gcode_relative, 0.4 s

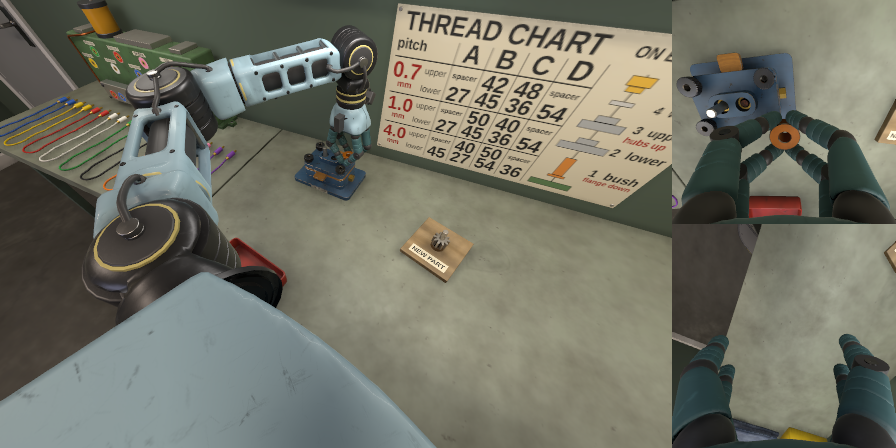R 374 -248 268, -1 0 -100, 66 75 -1, 112, tips 19 -66 131, 19 66 131, -19 66 131, -19 -66 131. L 471 403 121, 0 1 -100, 19 -98 -1, 3, tips 20 9 129, 19 -10 130, -19 -7 129, -19 8 129. Base. Head 47 52. Camera 104 55 510, 42 44 -79, 73 -68 0

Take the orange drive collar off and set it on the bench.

T1 G91 G1 X0.1 Y-0.3 Z-0.1
T2 G91 G1 X0.1 Y-60.0 Z-62.8 A-0.3 B0.2 C-25.2 S0.0
